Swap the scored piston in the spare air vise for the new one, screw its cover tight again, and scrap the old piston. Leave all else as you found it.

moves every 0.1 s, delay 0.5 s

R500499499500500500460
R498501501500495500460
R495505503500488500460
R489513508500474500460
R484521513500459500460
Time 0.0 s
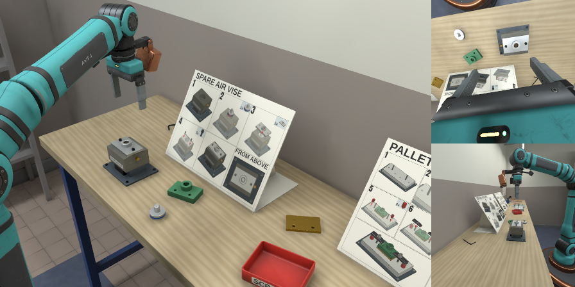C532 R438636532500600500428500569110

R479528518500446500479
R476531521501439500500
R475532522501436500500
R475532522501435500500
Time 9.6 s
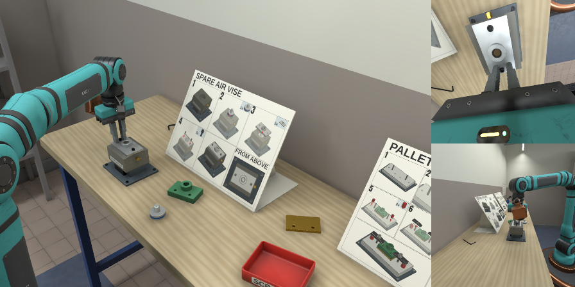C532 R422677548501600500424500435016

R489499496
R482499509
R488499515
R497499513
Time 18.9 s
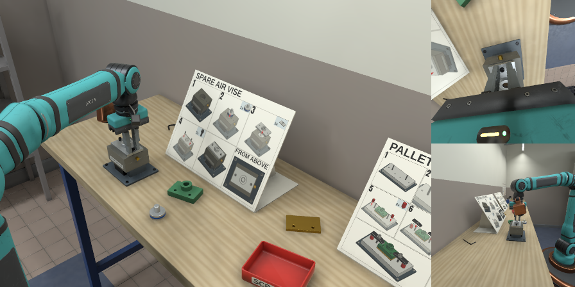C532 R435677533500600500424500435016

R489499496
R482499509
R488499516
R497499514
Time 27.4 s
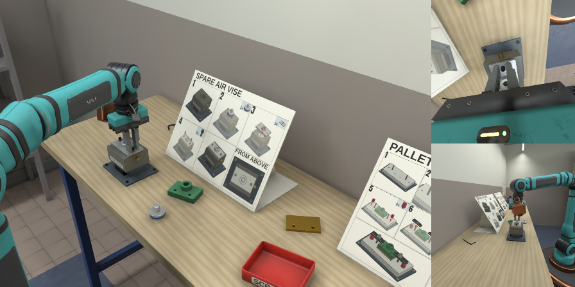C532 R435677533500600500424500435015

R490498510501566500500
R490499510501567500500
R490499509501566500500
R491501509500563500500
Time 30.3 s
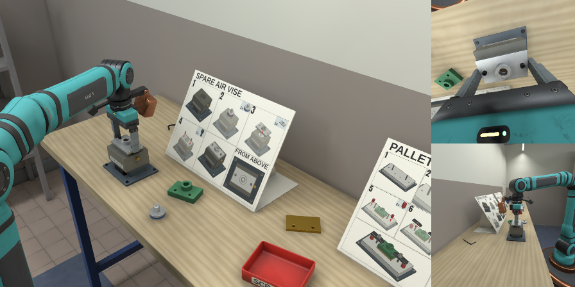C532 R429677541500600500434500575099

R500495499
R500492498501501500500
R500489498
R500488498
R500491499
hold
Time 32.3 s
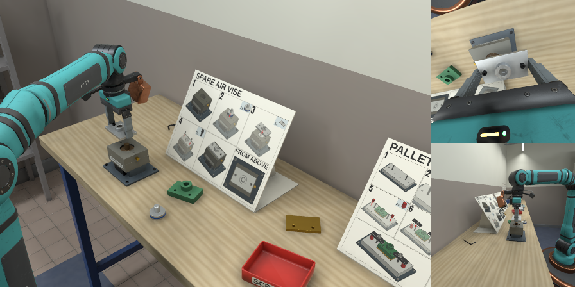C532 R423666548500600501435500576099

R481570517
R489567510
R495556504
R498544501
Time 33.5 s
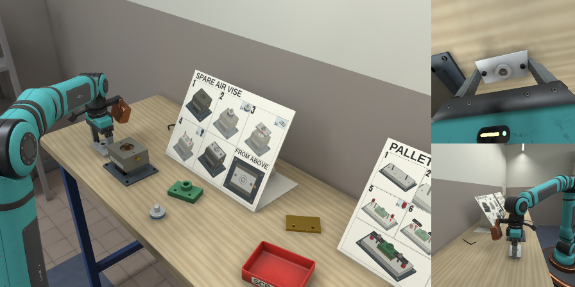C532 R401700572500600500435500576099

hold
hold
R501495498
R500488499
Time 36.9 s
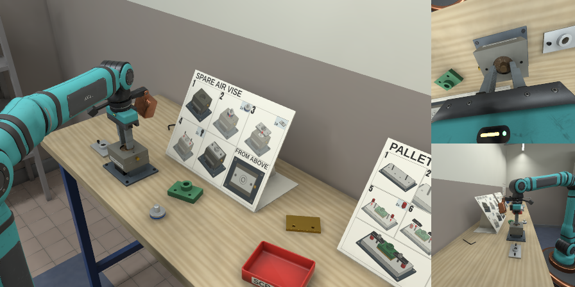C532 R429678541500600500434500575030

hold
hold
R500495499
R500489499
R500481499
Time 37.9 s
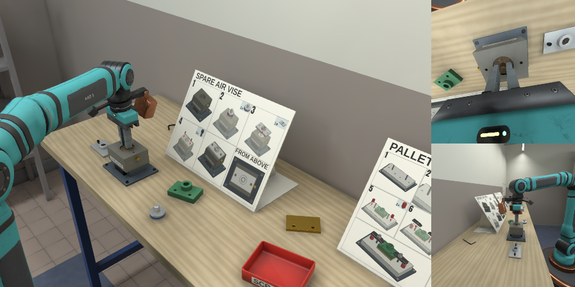C532 R429678541500600500434500575015

R541469445
R546482437
R548499435500500499500
R549512435
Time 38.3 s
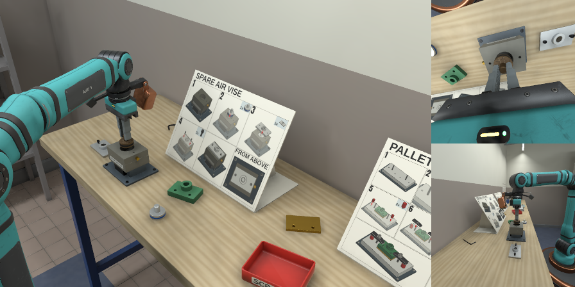C532 R430668540500600500434500575015

R548522436
R548527436
R547529436
R547530436
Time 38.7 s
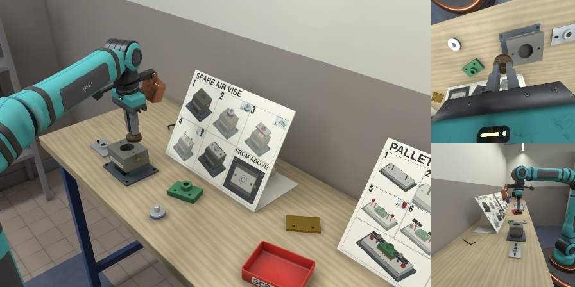C532 R441657524500600500434499575015

R546530437
R546531437
R542534443
R535541453
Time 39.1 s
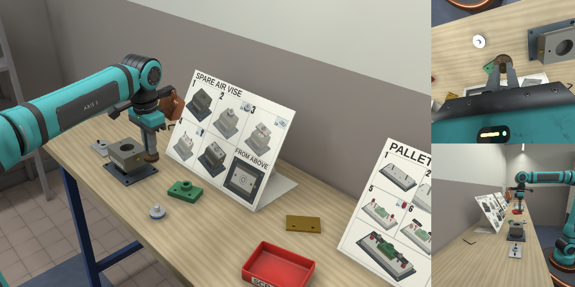C532 R456663503500600501434499575015

R524546467
R513546482
R505539492
R501528498
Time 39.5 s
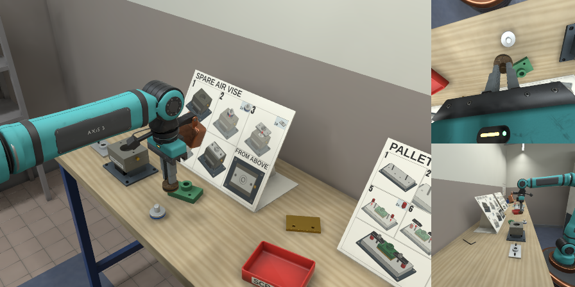C532 R471673482500600501434499575015

R500516499
R499507499
hold
hold
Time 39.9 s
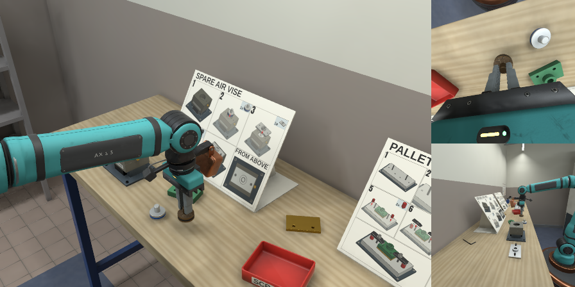C532 R480686469500600501434500575015

hold
hold
hold
R499499500
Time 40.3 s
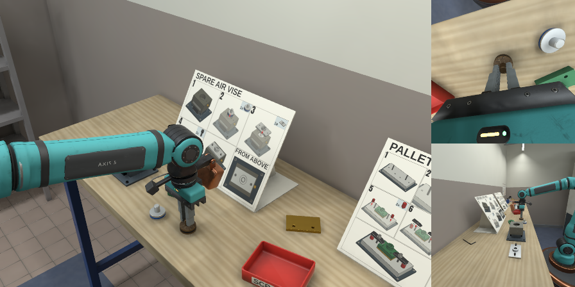C532 R480694469500600500434500575015

hold
hold
R499500500500500500517
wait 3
R499495500
R499488500
R494479502
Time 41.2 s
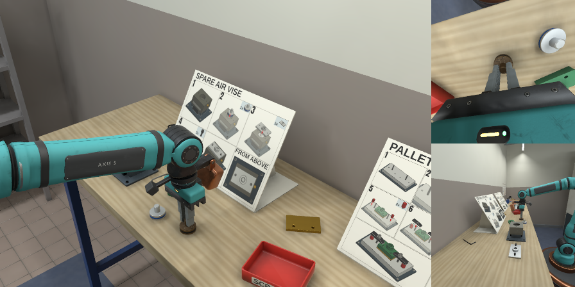C532 R480694469501600500434500575019

R485470507
R470467515
R455470525
R447479530
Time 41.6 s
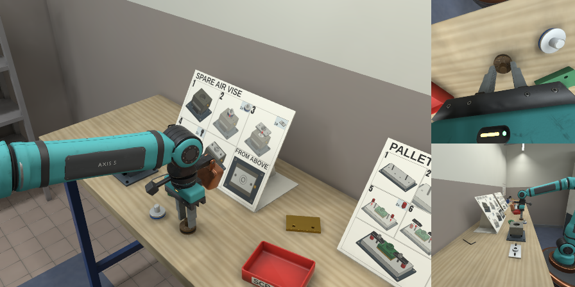C532 R480694469500600500434500575032

R447490529
R459502523
R475511513
R489513505
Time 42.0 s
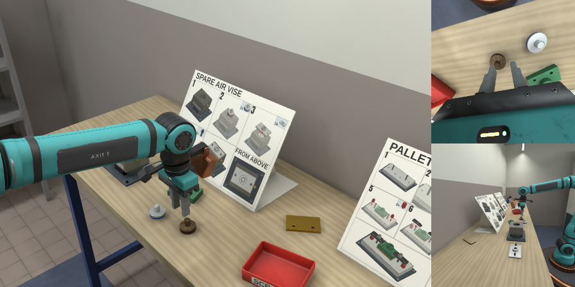C532 R475685472501600500434500575032

R496509501
hold
hold
hold
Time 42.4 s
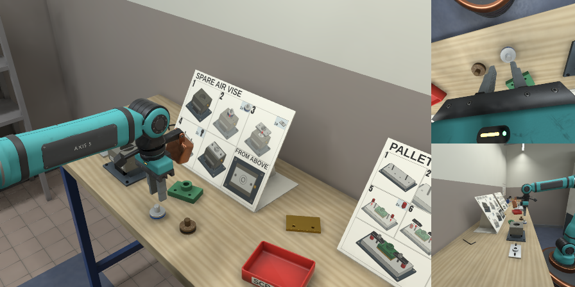C532 R459682482501600500434501575032

hold
hold
hold
hold
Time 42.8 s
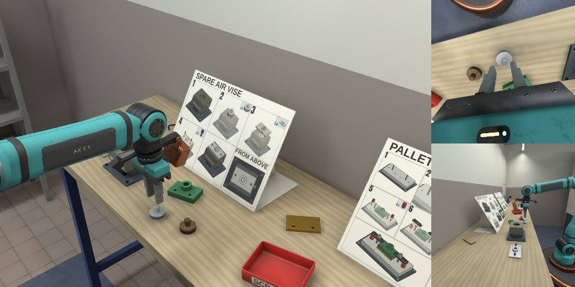C532 R458685483501600500434500575032

hold
R500504500
R500510501
R500517502
R500520502
R500519501
R500516500
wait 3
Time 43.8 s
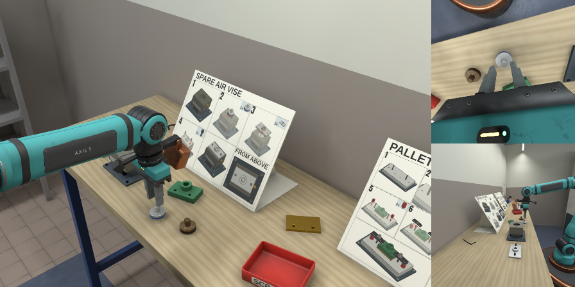C532 R458688483500600500434500575032

hold
R499500499500500501468
hold
hold
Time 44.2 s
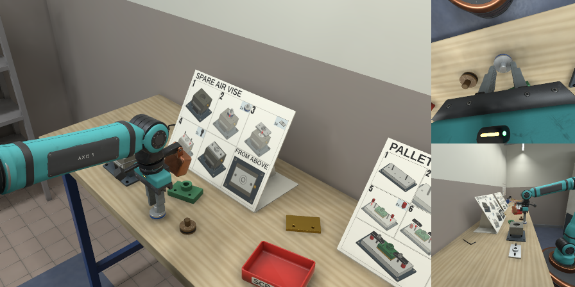C532 R458694484500600500434500575032

R500499500
R500498500
R500492500
R499482500
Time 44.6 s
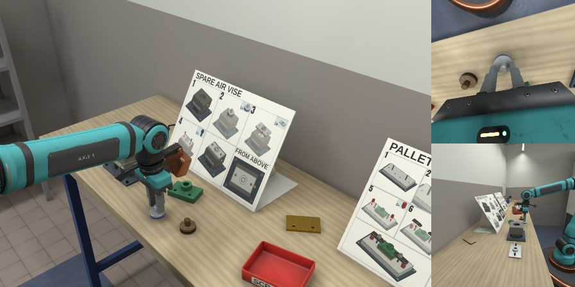C532 R458694484500600500434500575017

R498466501
R495453506
R488448520
R480449536
R472454550
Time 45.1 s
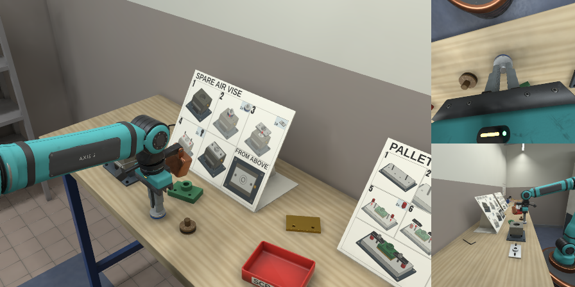C532 R458694484499600500434500575015

R468457558
R465459561
R464461562
R463465563501501501500
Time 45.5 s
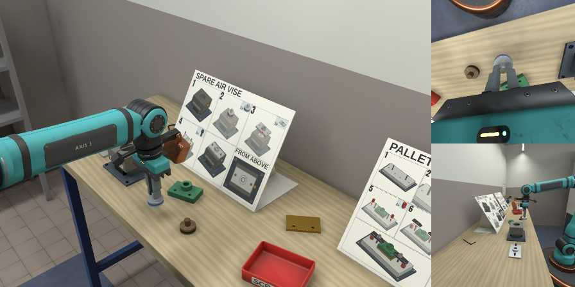C532 R457681486500600500434500575015

R463472565
R463489566
R464507564
R470524553
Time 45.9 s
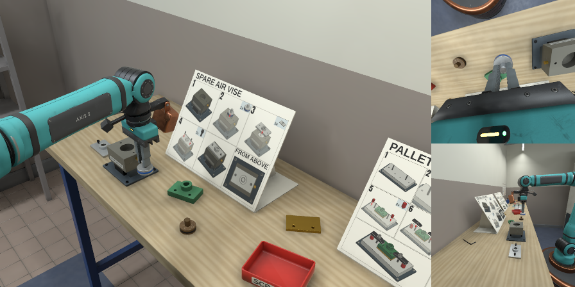C532 R449667504500600500434501575015

R477532539
R486531521
R493526509
R498515502
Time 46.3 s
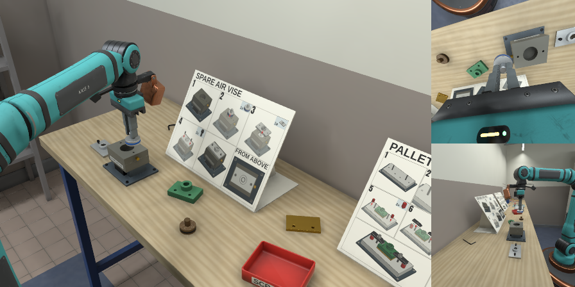C532 R438657525500600500435500576015

hold
R500501499
hold
R500499499
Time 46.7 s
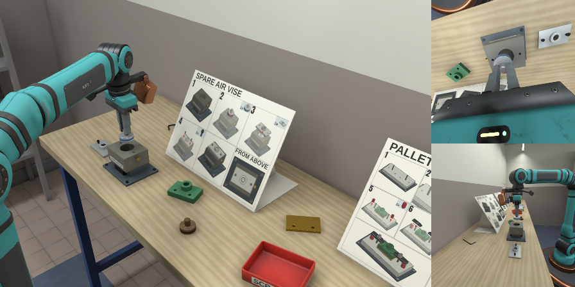C532 R430666540500600500435500576015

hold
hold
hold
hold
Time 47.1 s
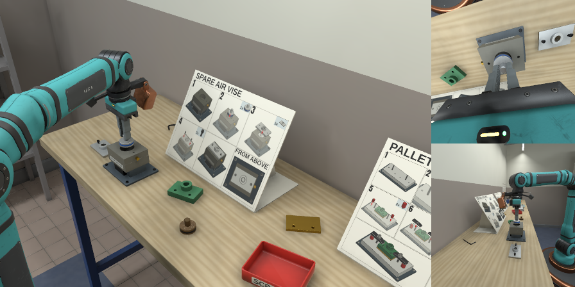C532 R429670541499600500435499576015

hold
hold
R500498498
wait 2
R500500498
R500502498
R500504498
R499504498500500499500
R499505499
R499505499
R500506499
R500506498
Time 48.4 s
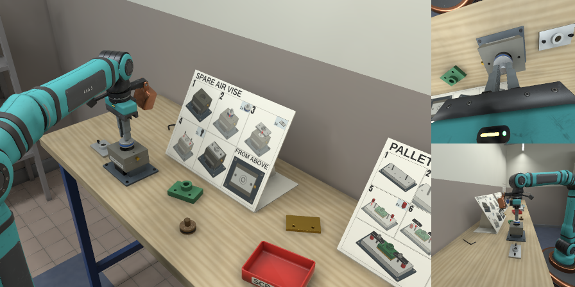C532 R429671541499600500435499576015

R500505498
R500506498
R500508498
R500510498
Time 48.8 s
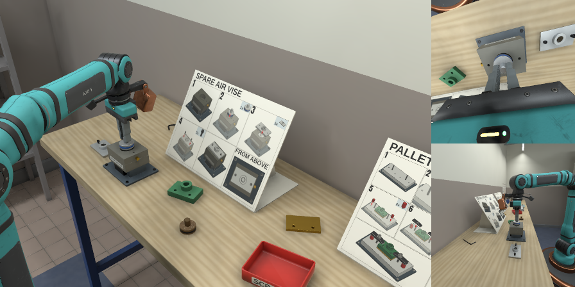C532 R429673541500600500435500576015

R500498498500500500500
R500491498500500500500
hold
hold
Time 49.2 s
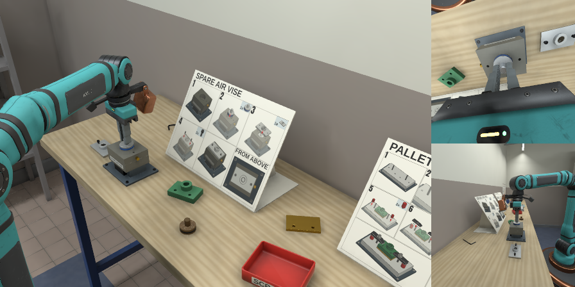C532 R429674541500600501435500576015

hold
hold
hold
R501500498499500500500
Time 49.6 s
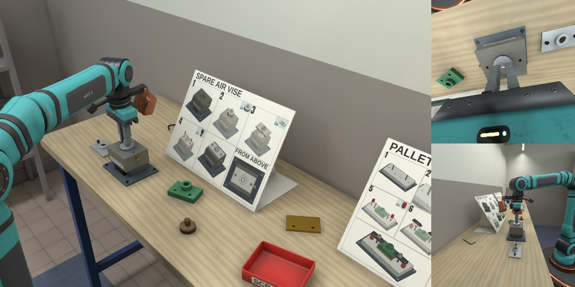C532 R429675541500600501435500576015

R501502498
R501504498
R500505498
R500505498
R500505498
R500506498499500500500
R501506497
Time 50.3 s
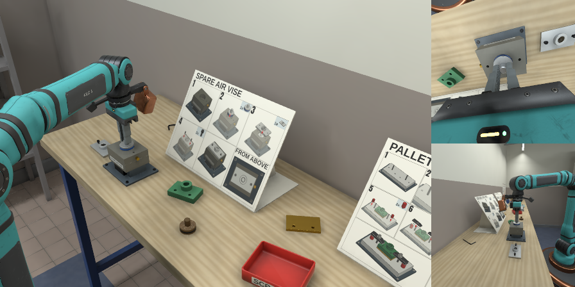C532 R429674541500600500435500576015

R501505497
R501503497
hold
hold
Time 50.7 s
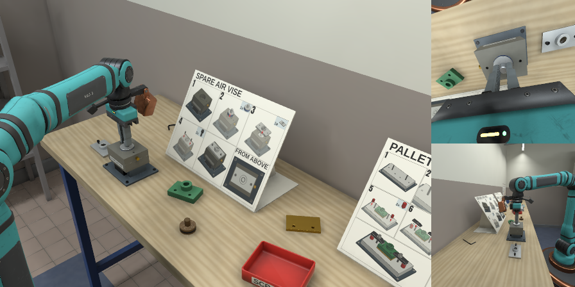C532 R429676541500600500435500576015

R500500498
hold
hold
R501499497499500500540
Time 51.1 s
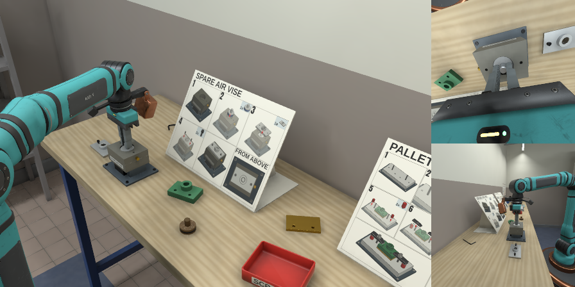C532 R429678541500600500435500576015

R501499497500500500540
R501499497500500500540
R500499499500500500540
R499499499500500500540
R499499499500500500535
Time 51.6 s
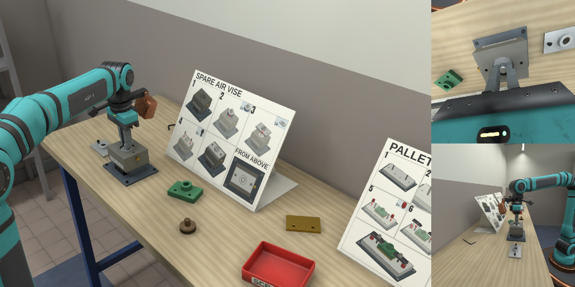C532 R429679541500600499435500576015

hold
hold
hold
R500494499
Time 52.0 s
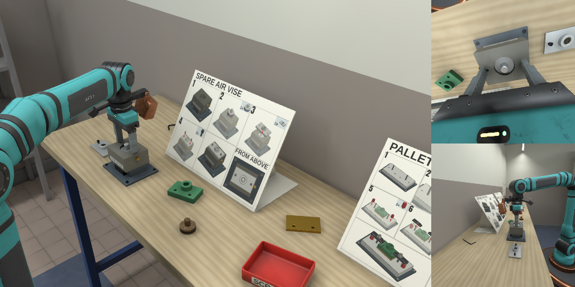C532 R429679540500600499435500576086

R500486500
R493476507
R482468518
R469463532
R458462543
R451472550
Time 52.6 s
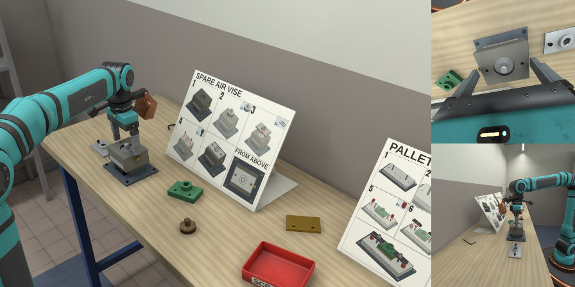C532 R429679540500600499435500576110

R447486553
R451513548
R460539540
R471558529
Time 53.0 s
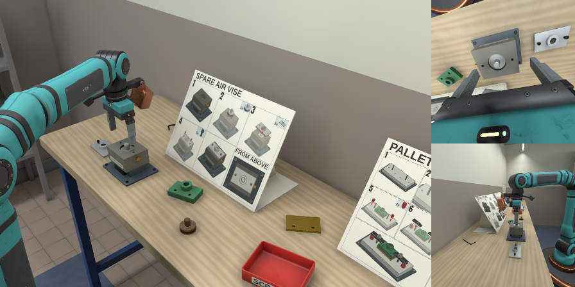C532 R425670545500600499435500576110

R479564519
R487557511
R492543505
R497526501
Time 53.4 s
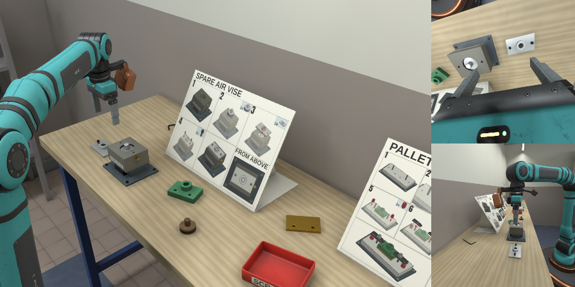C532 R410664563500600499435501576110

R499513499
hold
hold
hold
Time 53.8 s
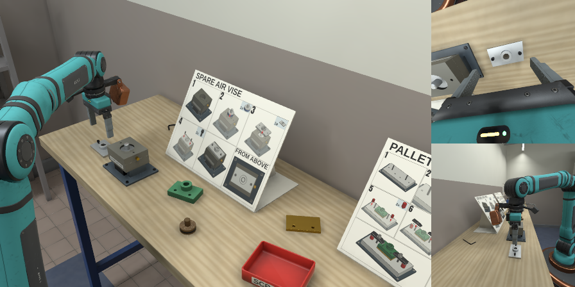C532 R402683571500600499435501576110

hold
hold
R500498499
hold
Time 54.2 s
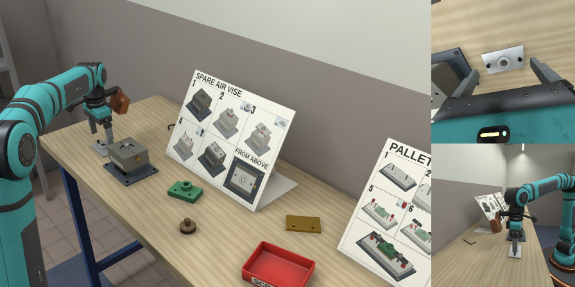C532 R401690572500600499435501576110

hold
R500499499
R500504499
R500511500
R500518500
R500521500
R500520499
R500516498
R500510498
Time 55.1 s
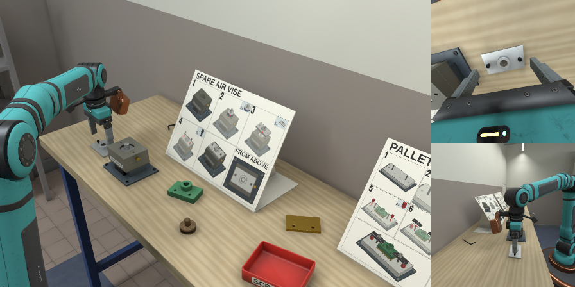C532 R401691572500600499435500576110

hold
hold
hold
hold
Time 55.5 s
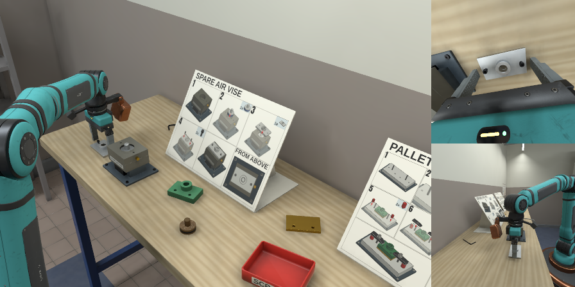C532 R401698573500600499435500576110

R500498499501501500460
R500498499501501500460
R500498499501500500460
R500499499500500500490
R500495499500500500490
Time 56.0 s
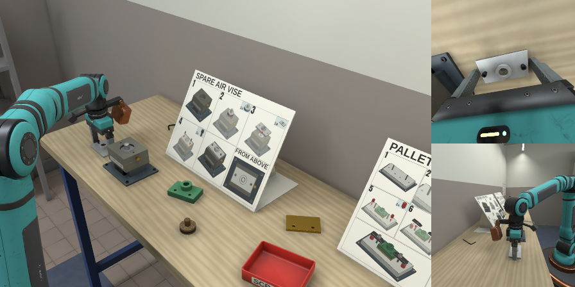C532 R401700572500600499435500576110

R500488499500500500490
R500475498
R501459497
R504445493
R509434489
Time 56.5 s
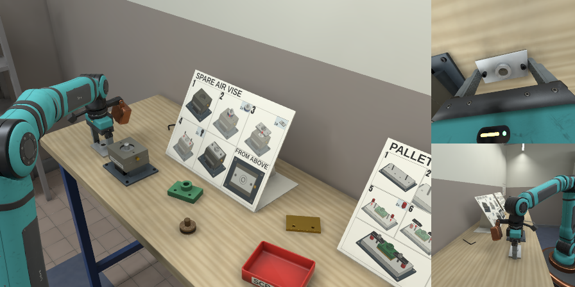C532 R401700572500600500435500576099

R515429483
R521429477
R529439468
R539457458
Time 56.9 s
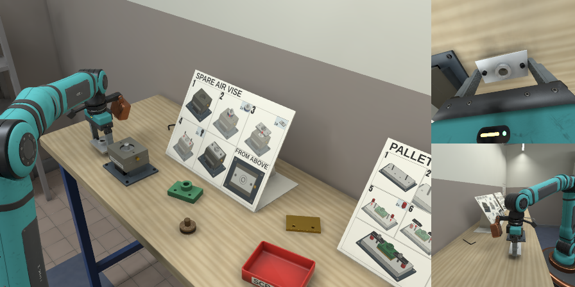C532 R401694572500600500435500576099

R546478450
R551498445501500499500
R548512448
R541521456
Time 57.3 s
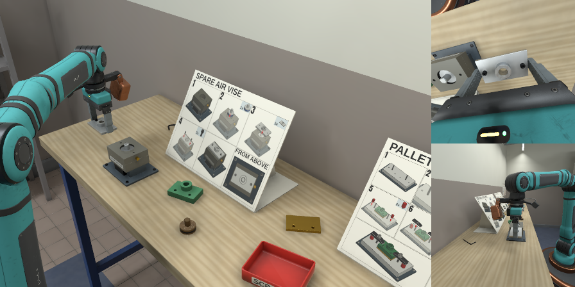C532 R405673568500600500435500576099

R529524468
R517523482
R507517492
R502509497
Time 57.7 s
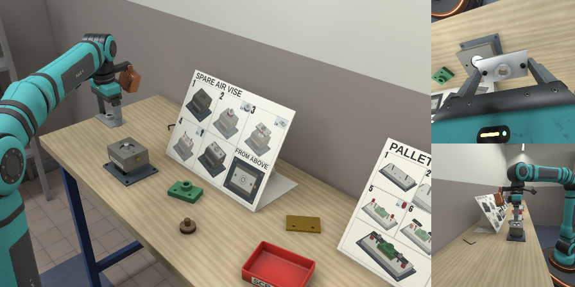C532 R418662553499600500435499576099

hold
hold
hold
hold
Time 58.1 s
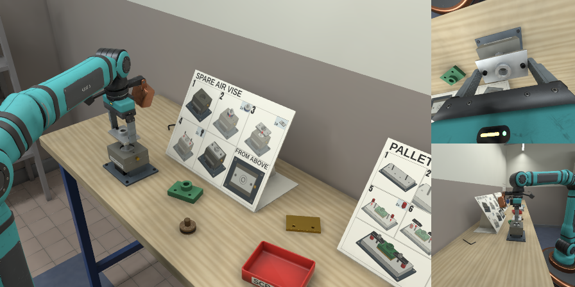C532 R428670541500600501435499576099

hold
hold
hold
hold
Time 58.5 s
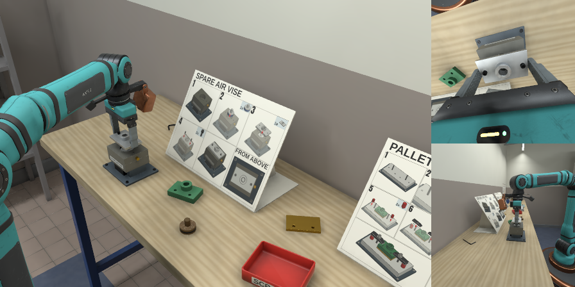C532 R429673541500600501435500576099

R500500499
R500502499499499501500
R501504500
R501504500
R500505499
R500505498
R500505498
R500505499
R500505499
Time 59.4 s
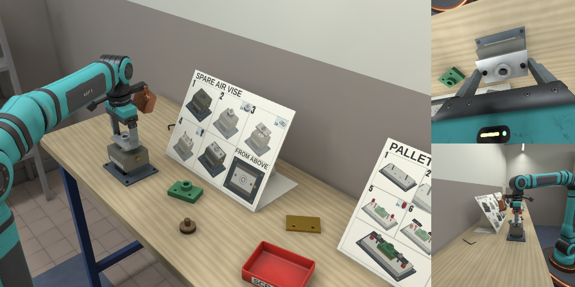C532 R429674541500600500434500575099

R500506499
R500505499
R500504499
R500502499
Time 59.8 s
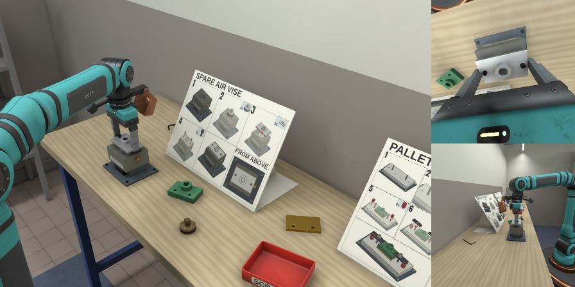C532 R429676541500600500434500575099

hold
hold
hold
R500500499500500500511
